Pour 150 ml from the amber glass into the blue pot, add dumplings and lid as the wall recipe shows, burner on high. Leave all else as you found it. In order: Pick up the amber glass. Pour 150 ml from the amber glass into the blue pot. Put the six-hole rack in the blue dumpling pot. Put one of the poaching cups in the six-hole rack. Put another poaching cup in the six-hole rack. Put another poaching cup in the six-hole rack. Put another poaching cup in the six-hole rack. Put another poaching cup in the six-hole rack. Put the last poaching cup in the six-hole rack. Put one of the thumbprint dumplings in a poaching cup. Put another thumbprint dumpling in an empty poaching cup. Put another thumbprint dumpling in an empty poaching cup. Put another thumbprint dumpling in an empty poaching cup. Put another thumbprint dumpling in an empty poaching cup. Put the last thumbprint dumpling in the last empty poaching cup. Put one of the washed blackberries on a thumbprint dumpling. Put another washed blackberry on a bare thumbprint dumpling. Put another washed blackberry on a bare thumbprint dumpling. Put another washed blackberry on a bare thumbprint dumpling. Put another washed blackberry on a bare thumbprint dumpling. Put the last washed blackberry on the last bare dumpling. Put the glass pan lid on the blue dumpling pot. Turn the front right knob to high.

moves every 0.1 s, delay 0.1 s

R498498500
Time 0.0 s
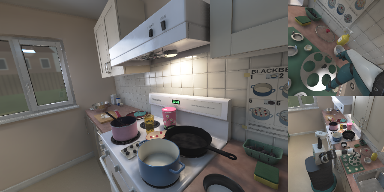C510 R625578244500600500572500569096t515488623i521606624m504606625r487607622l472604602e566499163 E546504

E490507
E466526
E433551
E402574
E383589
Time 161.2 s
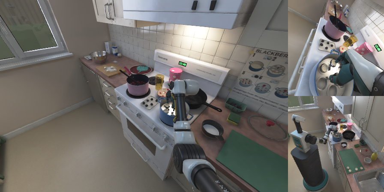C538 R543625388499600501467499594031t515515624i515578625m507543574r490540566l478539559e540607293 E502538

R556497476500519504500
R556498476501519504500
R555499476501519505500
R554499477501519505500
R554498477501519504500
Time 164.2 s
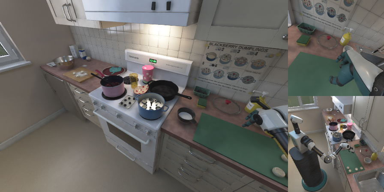C538 R640623348482596519573500568035t515512624i515581625m507543574r490540566l478539559e612598245 E502538

B490507432
B491507439
B492506449
B494504460
B496502474
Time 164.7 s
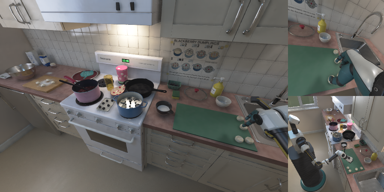C538 R641623348482596520573500568035t515512624i515581625m507543574r490540566l478539559e613598248 E502538

B498501488
hold
hold
hold
hold
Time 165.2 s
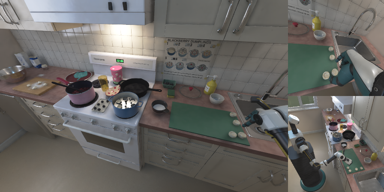C538 R641623348482596519573500568035t515512624i515581625m507543574r490540566l478539559e613598245 E502538

hold
hold
hold
hold
R498512501
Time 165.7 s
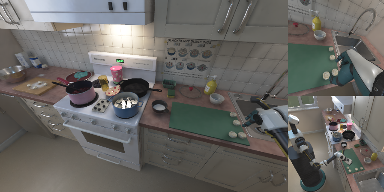C538 R640623348482596519573500568035t515512624i515581625m507543574r490540566l478539559e613598245 E502538

R497527502500499500500
R496543502
R497550502499499499500
R497549501
R498541501
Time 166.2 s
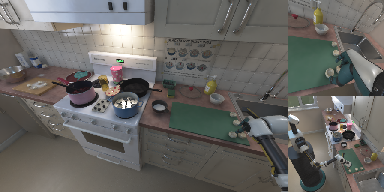C538 R640642349482597518572501569035t515512624i515581625m507543574r490540566l478539559e606606246 E502538

R499532500501500500500
R499522499
R499511499
hold
hold
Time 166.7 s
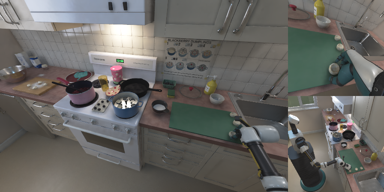C538 R640655349482597519572500569035t515512624i515581625m507543574r490540566l478539559e600613248 E502538

R499498499t500507500i500494500
Rt500513500i500488500
Rt500508500i500491500
Rt501504500i501497500m500500499r500500499l500500499
Rt501504499i501497499m500500497r500500497l501500498
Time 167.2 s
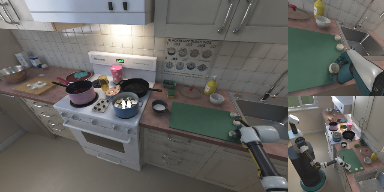C538 R640655349482597519572500569023t515521624i515573625m507543574r490540566l478539559e600613248 E502538

Rt500505499i500495499l501500497
Rm500500497r500500497
Rm500500497r500500497l500500498
Rm500500497l500501498
Rt501505500m500500497r500501498
